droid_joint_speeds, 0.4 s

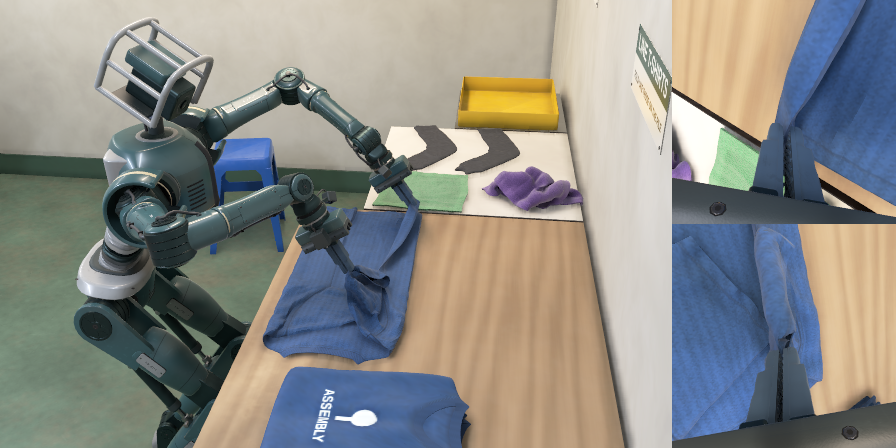R joints 118 62 -107 113 -100 74 -32, 512 -284 931, 51 -3 -86, 86 -8 51, 2. L joints 113 33 -125 86 -96 45 -37, 644 193 858, 57 -6 -82, -81 6 -58, 4. Torso joints 247. Base. Camera 661 -1841 1836, -10 88 -46, 100 10 -2

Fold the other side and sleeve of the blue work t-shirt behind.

[-0.09, 0.20, -0.08, 0.40, -0.37, -0.10, 0.29, 0.99, -0.07, 0.12, 0.07, 0.20, -0.39, -0.01, 0.28, 0.99, 0.000, 0.000, 0.000, 0.000]
